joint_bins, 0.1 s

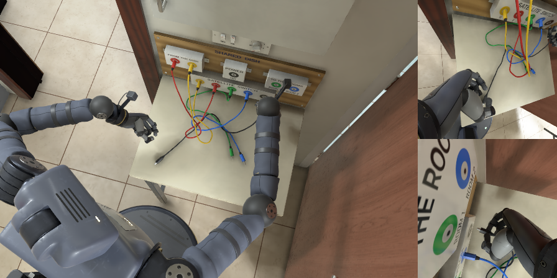R joints 58 17 -52 56 45 -78 123, 705 -130 83, 26 64 -73, 10 -77 -64, 0, tips 18 38 106, 19 58 108, 6 45 63, -10 43 56, -22 42 51. L joints 17 54 -40 121 66 -59 93, 401 116 102, -24 -84 -48, -69 -20 69, 10, tips 17 -29 107, 18 -65 108, 6 -44 74, -10 -40 67, -21 -39 60. Torso joints 702. Base. Camera 149 -267 1368, 26 17 -95, 54 -84 0

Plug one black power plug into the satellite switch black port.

127 128 128 129 128 129 127 1 128 128 128 128 128 128 128 128 128 128 128 128 128 128 128 128 128 128 128 128 128 128 28 128 128 128 128 128 128 128 128 128 128 128 128 128 128 128 128 128 128 128
